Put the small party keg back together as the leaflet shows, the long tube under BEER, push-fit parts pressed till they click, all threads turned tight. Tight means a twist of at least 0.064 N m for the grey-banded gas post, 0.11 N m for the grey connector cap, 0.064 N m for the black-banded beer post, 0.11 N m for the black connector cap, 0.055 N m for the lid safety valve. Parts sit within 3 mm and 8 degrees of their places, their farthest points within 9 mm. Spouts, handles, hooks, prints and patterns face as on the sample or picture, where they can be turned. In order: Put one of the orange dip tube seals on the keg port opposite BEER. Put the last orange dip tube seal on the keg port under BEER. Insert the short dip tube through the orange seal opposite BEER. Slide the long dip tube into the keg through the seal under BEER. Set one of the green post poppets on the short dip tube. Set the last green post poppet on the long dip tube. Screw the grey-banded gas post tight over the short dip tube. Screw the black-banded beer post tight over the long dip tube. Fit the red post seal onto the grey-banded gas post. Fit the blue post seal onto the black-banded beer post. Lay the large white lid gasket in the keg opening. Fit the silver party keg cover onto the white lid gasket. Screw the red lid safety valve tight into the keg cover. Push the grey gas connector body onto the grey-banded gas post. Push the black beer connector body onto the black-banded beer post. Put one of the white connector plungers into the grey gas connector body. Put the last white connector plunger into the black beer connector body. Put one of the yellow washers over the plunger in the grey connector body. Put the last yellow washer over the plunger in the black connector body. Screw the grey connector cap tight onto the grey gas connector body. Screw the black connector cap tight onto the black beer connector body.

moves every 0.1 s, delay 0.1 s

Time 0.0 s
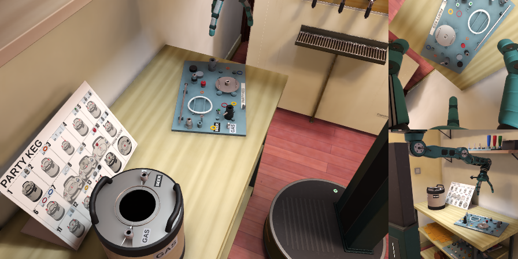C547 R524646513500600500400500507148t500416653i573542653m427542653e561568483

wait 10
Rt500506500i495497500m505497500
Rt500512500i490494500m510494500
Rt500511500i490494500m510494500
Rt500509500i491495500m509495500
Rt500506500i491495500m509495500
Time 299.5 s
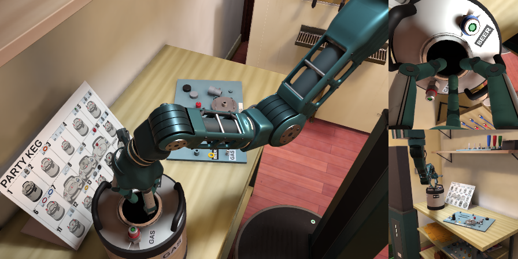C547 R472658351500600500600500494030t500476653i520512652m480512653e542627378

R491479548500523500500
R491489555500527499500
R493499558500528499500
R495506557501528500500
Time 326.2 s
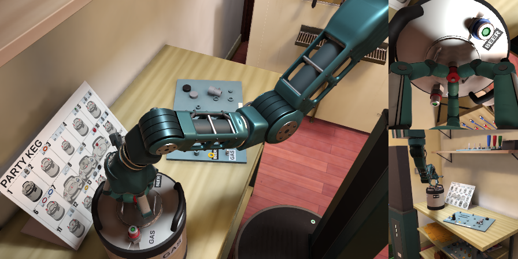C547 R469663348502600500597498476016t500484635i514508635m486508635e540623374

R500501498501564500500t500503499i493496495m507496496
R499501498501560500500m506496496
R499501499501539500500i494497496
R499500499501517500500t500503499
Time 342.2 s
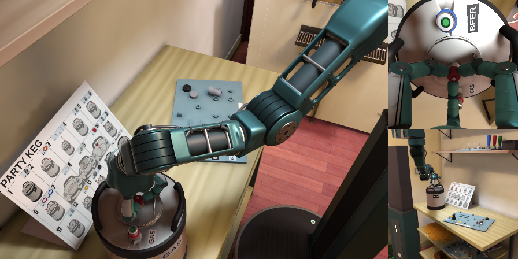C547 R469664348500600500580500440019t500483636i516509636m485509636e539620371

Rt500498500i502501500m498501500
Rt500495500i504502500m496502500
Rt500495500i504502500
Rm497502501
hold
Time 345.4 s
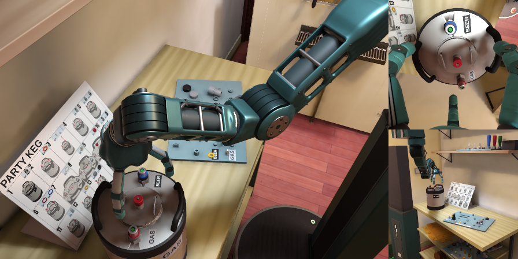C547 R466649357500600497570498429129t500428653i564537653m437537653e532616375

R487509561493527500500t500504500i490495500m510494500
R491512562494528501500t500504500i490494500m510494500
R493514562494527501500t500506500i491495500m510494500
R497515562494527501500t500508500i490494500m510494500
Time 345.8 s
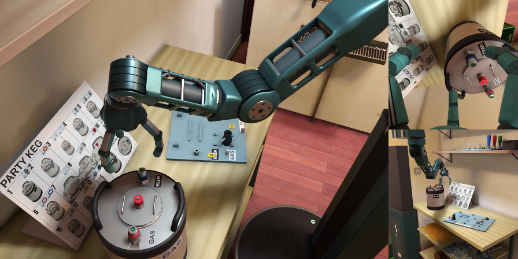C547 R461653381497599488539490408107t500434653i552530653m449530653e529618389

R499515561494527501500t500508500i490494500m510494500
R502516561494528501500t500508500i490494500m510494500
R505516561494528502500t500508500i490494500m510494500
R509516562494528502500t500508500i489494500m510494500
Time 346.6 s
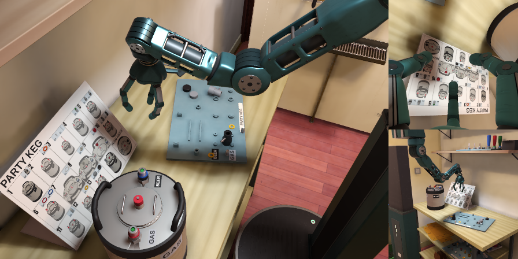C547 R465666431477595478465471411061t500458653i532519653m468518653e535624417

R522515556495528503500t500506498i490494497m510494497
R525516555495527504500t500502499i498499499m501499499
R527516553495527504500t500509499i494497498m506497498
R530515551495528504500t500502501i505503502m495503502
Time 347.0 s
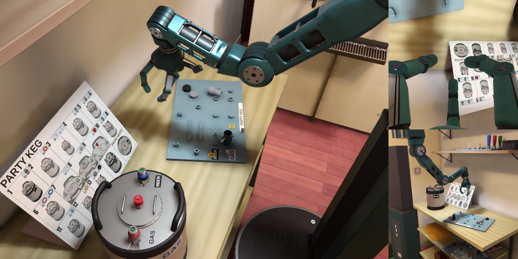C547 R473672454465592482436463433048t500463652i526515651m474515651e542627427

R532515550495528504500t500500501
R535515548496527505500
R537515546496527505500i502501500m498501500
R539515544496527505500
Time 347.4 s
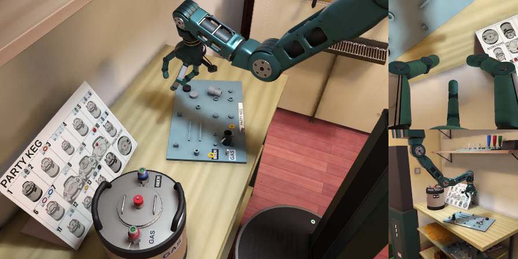C547 R486678475454588492418454466053t500465653i530517653m470517653e552630435

R540515542497528505500
R542515540497528505500
R543515537497527506500
R542514533497526506500
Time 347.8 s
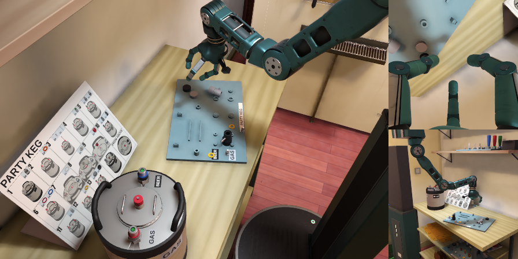C547 R502684493447585507415447502054t500465653i530517652m470518652e562633440

R539513528498523505500
R533510522499519503500
R525508516499514502500
R514504509499508502500
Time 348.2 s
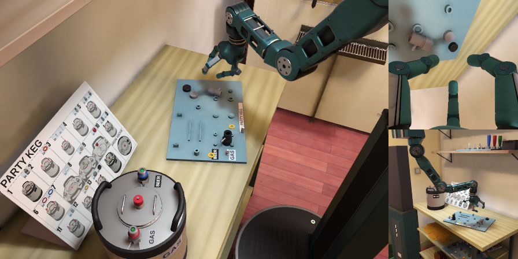C547 R517689504446581521424442528054t500465653i530517652m470518652e570635441

R505501504500503501500
R500500500
hold
hold
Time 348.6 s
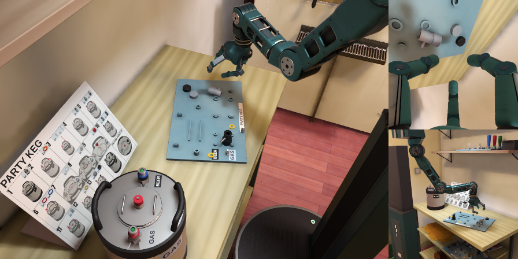C547 R520690506446581523426441532054t500465653i530517652m470518652e570635441

hold
R500502500
R500509500e500508500
R500517500e500517500
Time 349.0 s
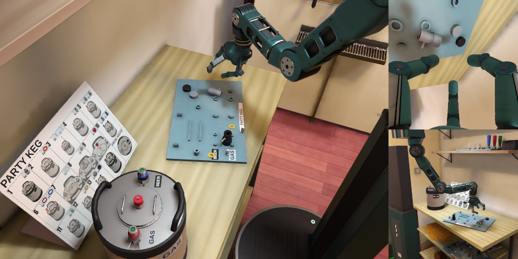C547 R519691506446581523426441532054t500465653i530517652m470518652e570636441

R500525500e500523500
R500527500e500523500
R500525500e500522500
R500521500e500522500
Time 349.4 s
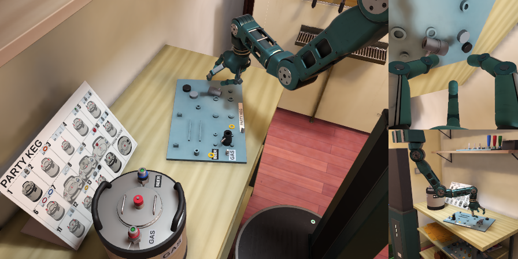C547 R520702506446581523426441532054t500465653i530517652m470518652e570645441

R500514500e500522500
R500506500
hold
hold
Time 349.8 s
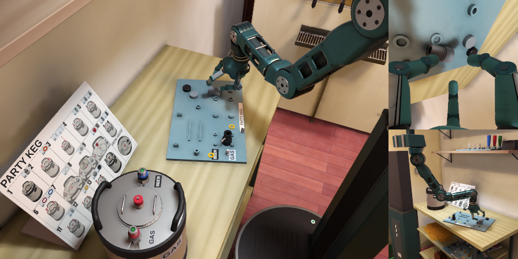C547 R519705506446581523426441532054t500465653i530517652m470518652e570651441

hold
hold
Rt500506501
Rt500507501
Rt500514496
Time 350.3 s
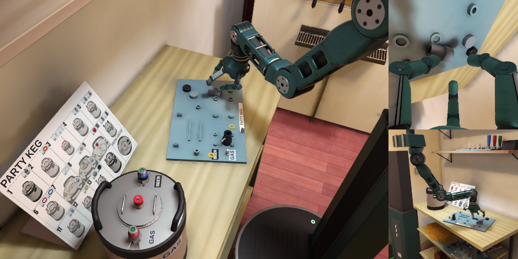C547 R520705506446581523426441532051t500469653i530517652m470518652e570651441

Rt500517493
Rt500517492
Rt500516491
Rt500514490
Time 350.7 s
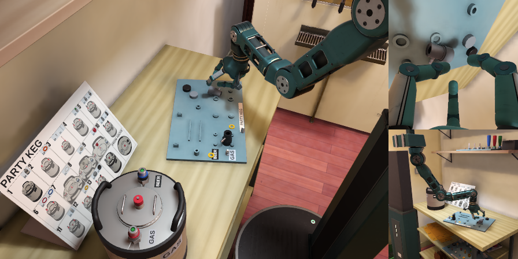C547 R520705506446581523426441532037t500490644i530517652m470518652e570651441

Rt500513491
Rt500510493
Rt500509495
Rt500508495
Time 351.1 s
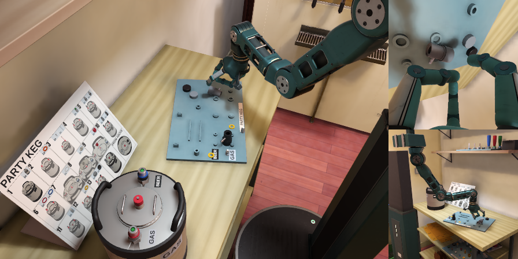C547 R520705506446581523426441532034t500506634i530517652m470518652e570651441

Rt500510490
Rt500510491
Rt500509491
Rt500509490
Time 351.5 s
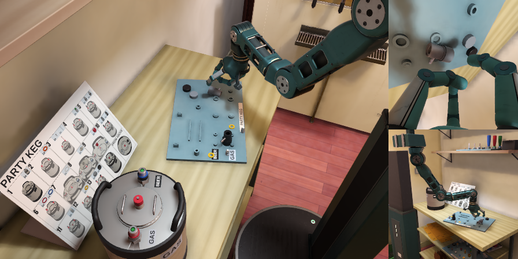C547 R520705506446581523426441532042t500518624i530517652m470518652e570651441

Rt500508490
Rt500508490
Rt500504493
hold
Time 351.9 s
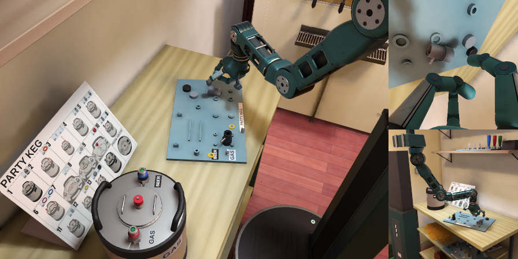C547 R520705506446581523426441532048t500527611i530517652m470518652e570651441

Rt500500498
Rt500500498
Rt500500497
hold
R500506500t500500498
R500514500500501500500t500500497
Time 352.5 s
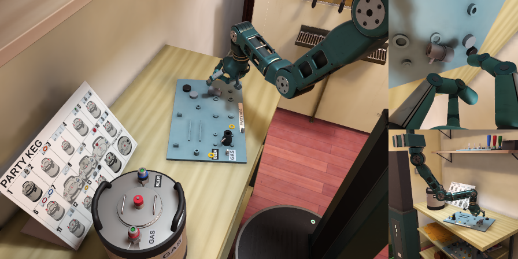C547 R519706506446581523426441532049t500527606i530517652m470518652e570651441

R500519501
R499519501500501500500t500500497
R499518501500501500500
R500518500t500501499
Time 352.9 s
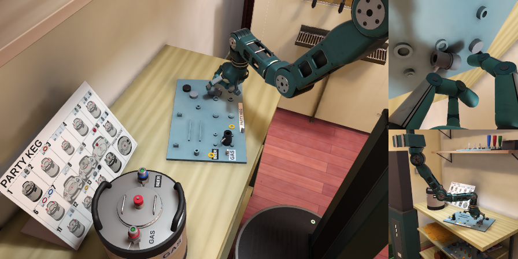C547 R519714506446581524426441533049t500528603i530517652m470518652e570650441

R500517500
R500514500t500501501
R500509500
Rt500501502
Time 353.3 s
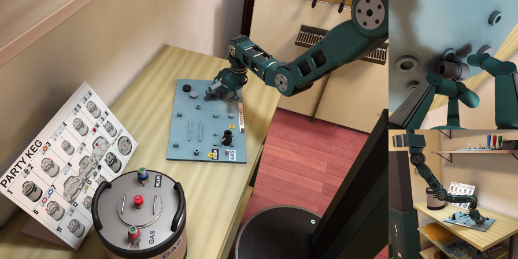C547 R519720506446581524426441533049t500529603i530517652m470518652e570650442

Rt500501503
hold
Ri495497500m505497500
Ri497498501m503498501
Ri496498501m503498501
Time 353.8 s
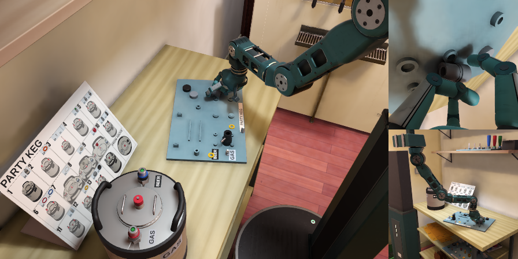C547 R519720506446581524426441533047t500530606i528516653m472516652e570650442

Ri496498501m504498501
hold
Ri496498501m504498501
Ri496498501m504498501
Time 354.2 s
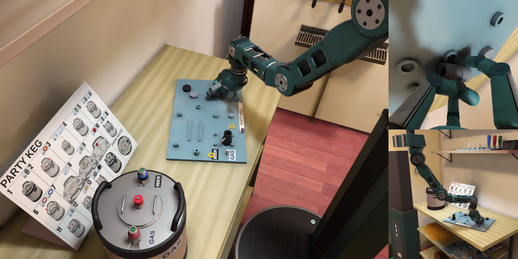C547 R519720506446581524426441533041t500530606i524514654m475514654e570650442

hold
Ri496498500
Ri495497499m504498500
hold
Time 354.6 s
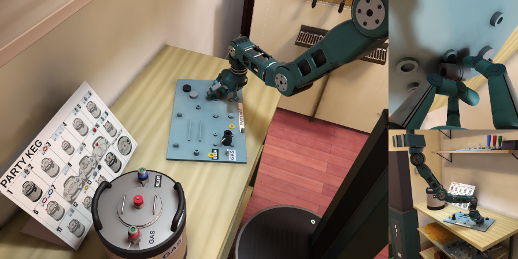C547 R519720506446581524426441533039t500530606i523513655m476514655e570650442

Rm505497500
Ri496498499
R500500500
R500495500
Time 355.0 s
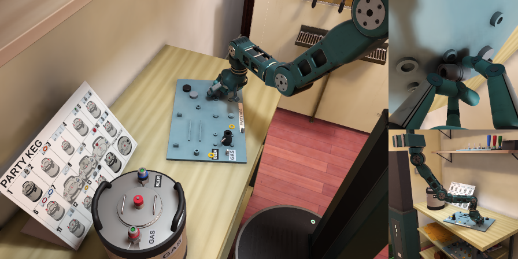C547 R519719506446581524426441533039t500530606i523513656m477513656e570650442

R500488500
R499481500
R500477500
R500482500
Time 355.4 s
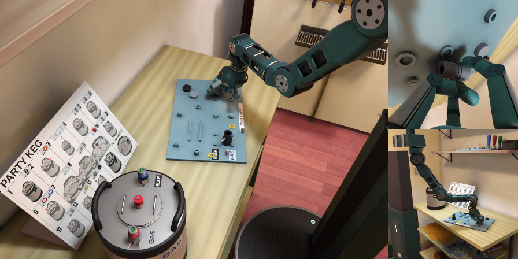C547 R519714506446581524426441533039t500530606i523513656m477513657e570651441

hold
hold
hold
hold
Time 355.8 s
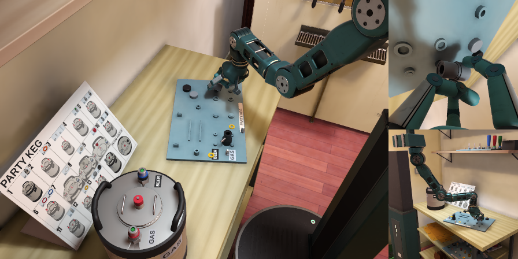C547 R519711506446581524426441533039t500530606i523513656m477513657e570651441

hold
R501499498504496495500
R502498496509490491500
R503498494513485487500
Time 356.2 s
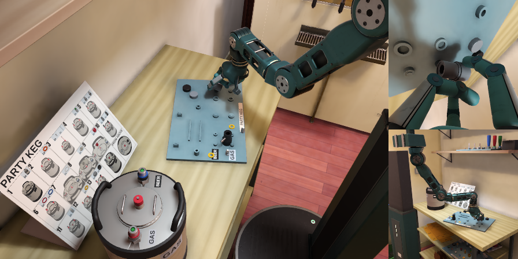C547 R520711506449582525423443528039t500530606i523513656m477513657e570651439

R504499493514483485500
R504498492515483484500
R504499492516482485500
R504499493516482485500
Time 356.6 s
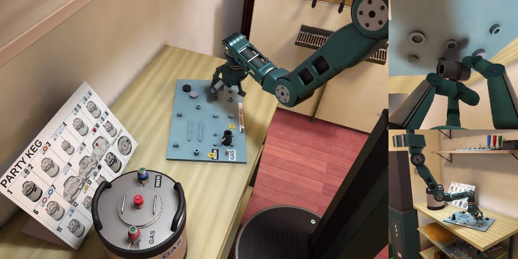C547 R522710503459586531409458498039t500530606i523513656m477513657e570655431

R504499493516482484500
R504498492516482484500
R504499492516482484500
R504499492516482485500
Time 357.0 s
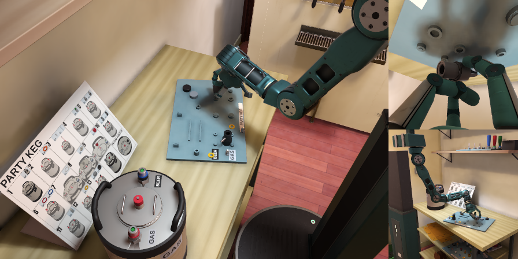C547 R524710501469586541407482467039t500530606i523513656m477513657e572658423

R504499492516482485500
R504499492516482484500
R504499492516482484500
R505499492516482485500
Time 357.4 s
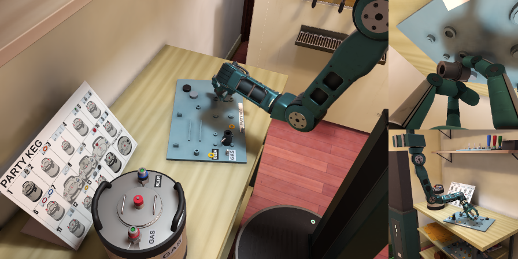C547 R526709498475581553419512443039t500530606i523513656m477513657e577660415

R505500492516482485500
R505500493516482484500
R505500493516482484500
R506499493515482485500
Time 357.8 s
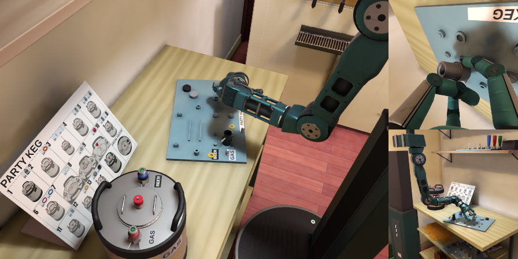C547 R528709495477573565441543431039t500530606i523513656m477513657e585662408

R505499492515482485500
R505499492516482485500
R505499493516482484500
R506499493516482484500
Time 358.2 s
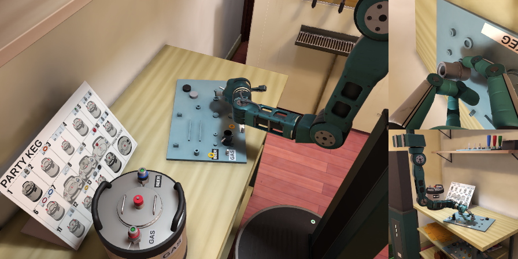C547 R530708492474563573471568432039t500530606i523513656m477513657e592662403

R506499493516482485500
R506501493516482485500
R505502494515483485500
R503510495511487489500
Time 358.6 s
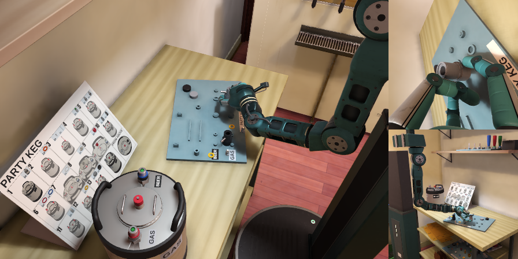C547 R532708490468552579504584446039t500530606i523513656m477513657e598662399

R502516496507492493500
R500512499504496497500
hold
hold
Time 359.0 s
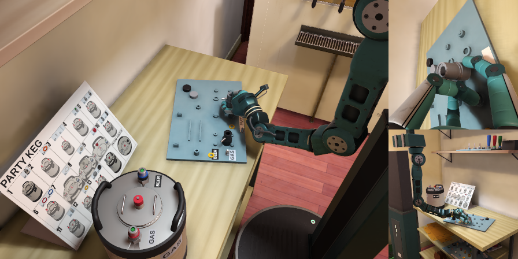C547 R532713488464548580517588455039t500530606i523513656m477513657e597662399

hold
R500501499499500500500
R500503499498499499500
R500505499498499498500
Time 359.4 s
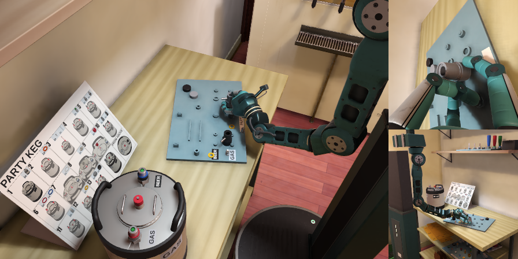C547 R532713488464548580517587454039t500530606i523513656m477513657e597662399

R501505500498500498500
R501505500498500499500
R500504500498499499500
R500504499
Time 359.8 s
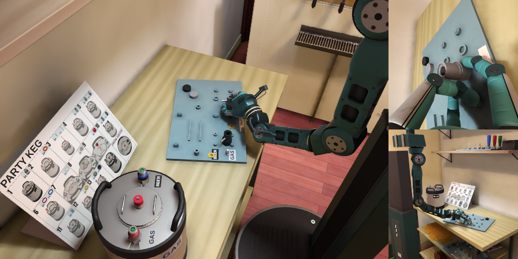C547 R533715488464551578519586452039t500530606i523513656m477513657e597662399

R500503500
R500503500
R500503500
hold
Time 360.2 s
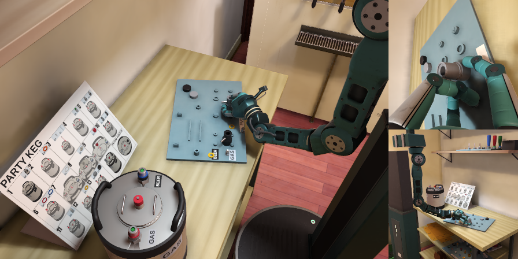C547 R533716488464552577520585452039t500530606i523513656m477513657e596662399

hold
hold
Ri505503500m495503500
Ri504502499m496502499
Ri504502499m496502499
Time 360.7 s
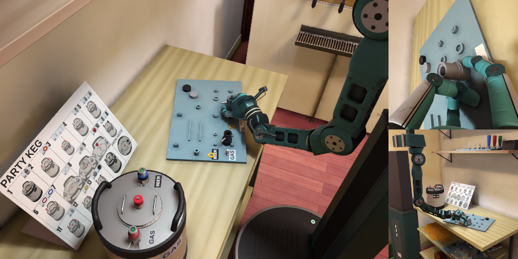C547 R533717488464552577520585452042t500530606i525514656m475514656e596662399

Ri504502499m496502499
hold
Ri504502499m497502499
Rm499501499
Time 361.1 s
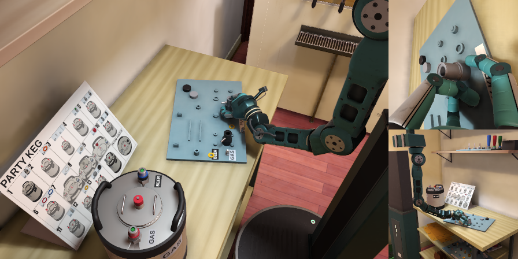C547 R533717488464552577520585452047t500530606i528516654m471517655e596662399

Ri503502499
Ri504502499
Ri504502500
Ri503502501
Ri501501502
R501500499i498499502
R503497494i497498501
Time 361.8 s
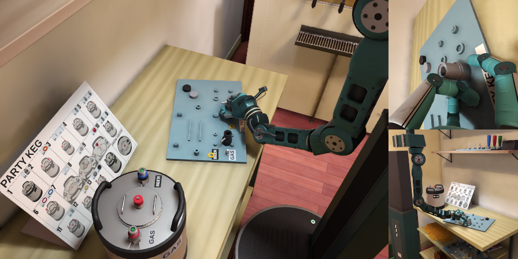C547 R533717488464552577520585452049t500530606i530517653m470517654e596662399

R505492489
R506485486i500500499m500500499
R506479486i502501499
R505475488m499500499
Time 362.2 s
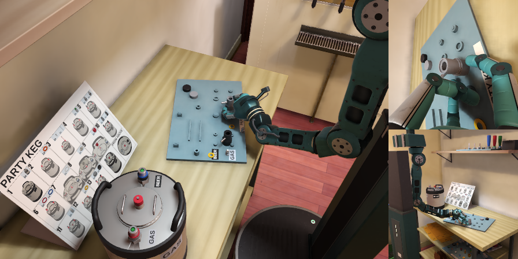C547 R535712484464552577520585451048t500530606i528516654m471517654e603661394

R504473491i502501499
R502473495m499500499
R501476497
R500485499
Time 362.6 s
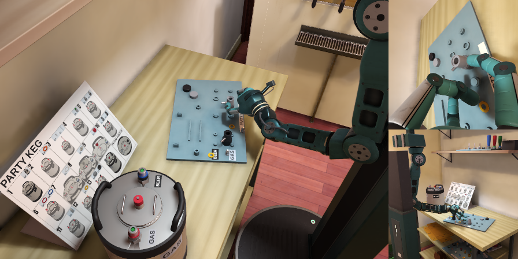C547 R536702480464552577520585452050t500530606i530517653m470517653e609659390

R500494499
R500499500
hold
Rt500499501
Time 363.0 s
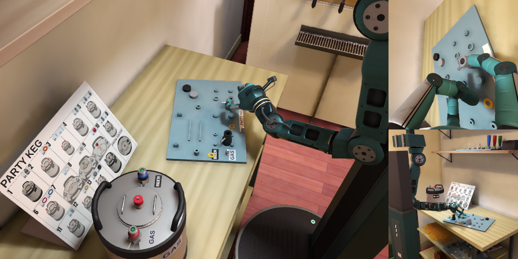C547 R536699480464552577520585452050t500530606i530517653m470517652e610659390

Rt500491517i506504502m494504502
Rt500460543i520511504m480512504
Rt500419547i533519502m467519502
Rt500405527i534520498m466520498
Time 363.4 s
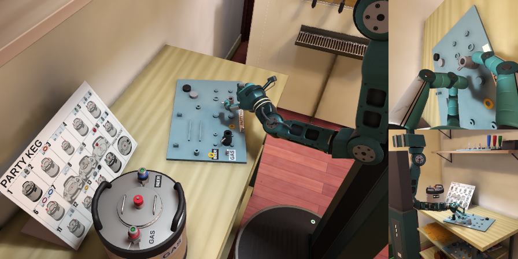C547 R536699480464552577520585452066t500489650i549528657m451528657e610659390

Rt500433505i524514496m476514496
Rt500468495
Rt500485495
hold
